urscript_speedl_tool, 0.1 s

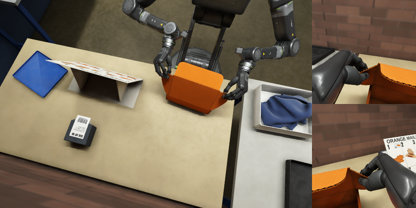R 39 830 428, 23 63 -75, -77 -35 -53, 0, tips 14 37 124, 22 49 125, 4 50 125, -13 49 122, -27 49 109. L 314 829 323, -67 62 -41, -23 35 91, 0, tips 14 -40 124, 21 -53 125, 4 -53 126, -13 -53 122, -27 -50 109. Base. Camera 1818, -2 95 32, 100 2 0

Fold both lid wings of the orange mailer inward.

speedl(in_tool([0.031, -0.012, 0.010, -0.17, -0.22, 0.65]), a=5) # right
rq_move(255) # right
set_thumb([0.000, 0.000, 0.000]) # right
set_index([0.000, 0.000, 0.000]) # right
set_middle([0.000, 0.000, 0.000]) # right
set_ring([0.000, 0.000, 0.000]) # right
set_little([0.000, 0.000, 0.000]) # right
speedl(in_tool([0.034, 0.019, 0.010, 0.10, -0.19, -0.68]), a=5) # left
rq_move(255) # left
set_thumb([0.000, 0.000, 0.000]) # left
set_index([0.000, 0.000, 0.000]) # left
set_middle([0.000, 0.000, 0.000]) # left
set_ring([0.000, 0.000, 0.000]) # left
set_little([0.000, 0.000, 0.000]) # left
set_base([0.000, 0.000, 0.00])
